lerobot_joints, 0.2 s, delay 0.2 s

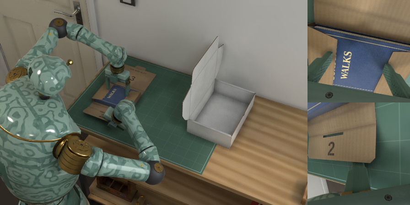R joints 69 30 -67 125 104 -95 83, 374 6 838, -11 51 -85, 48 -72 -50, 0. L joints 121 34 -117 99 134 -85 110, 511 159 860, -11 -5 -99, 46 -89 -1, 97. Torso joints 209. Base. Camera -150 -1126 2269, 39 57 -72, 81 -58 -2
{"right_j1.pos": 68.7, "right_j2.pos": 29.5, "right_j3.pos": -66.9, "right_j4.pos": 124.8, "right_j5.pos": 103.9, "right_j6.pos": -94.7, "right_j7.pos": 83.1, "right_grip.pos": 0, "left_j1.pos": 121.4, "left_j2.pos": 33.7, "left_j3.pos": -117.3, "left_j4.pos": 99.1, "left_j5.pos": 134.1, "left_j6.pos": -85.3, "left_j7.pos": 109.9, "left_grip.pos": 88, "t1.pos": 209.5, "forward.pos": 0.0, "left.pos": 0.0, "turn_left.pos": 0.0}

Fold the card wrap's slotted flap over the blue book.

{"right_j1.pos": 70.8, "right_j2.pos": 28.7, "right_j3.pos": -66.6, "right_j4.pos": 123.1, "right_j5.pos": 105.9, "right_j6.pos": -95.2, "right_j7.pos": 83.1, "right_grip.pos": 0, "left_j1.pos": 120.0, "left_j2.pos": 33.9, "left_j3.pos": -117.4, "left_j4.pos": 99.1, "left_j5.pos": 133.4, "left_j6.pos": -84.3, "left_j7.pos": 109.2, "left_grip.pos": 88, "t1.pos": 208.7, "forward.pos": -0.1, "left.pos": 0.2, "turn_left.pos": 0.0}
